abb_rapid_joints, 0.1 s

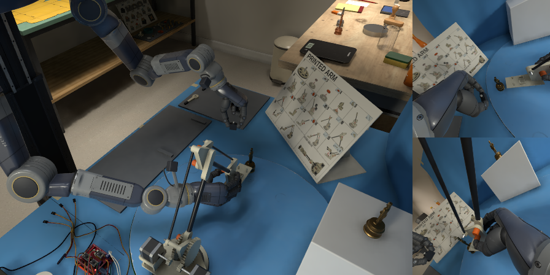R joints 7 30 -42 46 135 -25 -37, 615 73 118, 11 97 -19, 99 -11 2, 28, tips 16 26 124, 21 69 125, 4 69 125, -13 64 121, -28 66 110. L joints 46 32 -51 94 16 -77 32, 558 247 163, 5 -17 -98, -95 -30 0, 9, tips 15 -31 124, 16 -63 125, 7 -45 63, -10 -42 56, -22 -42 51. Torso joints 622. Base. Camera 838 -548 816, -33 69 -65, 90 43 -1
T_ROB_R: MoveAbsJ [7.3,29.8,-41.8,46.3,134.7,-24.5,-37.1], vmax, fine, tool0;
T_ROB_R: g_MoveTo 27.7;
T_ROB_R: Set_thumb [15.7,26.3,123.9];
T_ROB_R: Set_index [21.3,69.3,125.3];
T_ROB_R: Set_middle [4.2,68.8,125.1];
T_ROB_R: Set_ring [-12.6,63.6,121.4];
T_ROB_R: Set_little [-27.6,66.2,109.7];
T_ROB_L: MoveAbsJ [45.6,31.8,-51.1,94.5,16.2,-76.6,31.9], vmax, fine, tool0;
T_ROB_L: g_MoveTo 8.5;
T_ROB_L: Set_thumb [15.3,-30.5,124.0];
T_ROB_L: Set_index [16.1,-63.0,125.3];
T_ROB_L: Set_middle [6.5,-45.1,62.8];
T_ROB_L: Set_ring [-10.5,-42.5,55.9];
T_ROB_L: Set_little [-21.9,-41.7,51.1];
Set_torso [621.7];
Set_base [0.0,0.0,0.0];

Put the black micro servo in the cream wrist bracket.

T_ROB_R: MoveAbsJ [7.1,29.8,-41.6,46.0,134.9,-24.7,-37.4], vmax, fine, tool0;
T_ROB_R: g_MoveTo 12.9;
T_ROB_R: Set_thumb [17.4,41.4,119.9];
T_ROB_R: Set_index [20.2,59.4,122.4];
T_ROB_R: Set_middle [3.9,63.8,124.1];
T_ROB_R: Set_ring [-12.6,63.6,121.5];
T_ROB_R: Set_little [-27.4,66.8,109.6];
T_ROB_L: MoveAbsJ [39.1,38.2,-50.7,89.6,23.1,-74.7,29.2], vmax, fine, tool0;
T_ROB_L: g_MoveTo 0.0;
T_ROB_L: Set_thumb [16.3,-46.3,119.5];
T_ROB_L: Set_index [17.3,-47.5,119.7];
T_ROB_L: Set_middle [6.5,-44.6,63.1];
T_ROB_L: Set_ring [-10.7,-42.8,55.5];
T_ROB_L: Set_little [-21.2,-40.8,51.8];
Set_torso [622.7];
Set_base [0.0,-0.1,0.0];
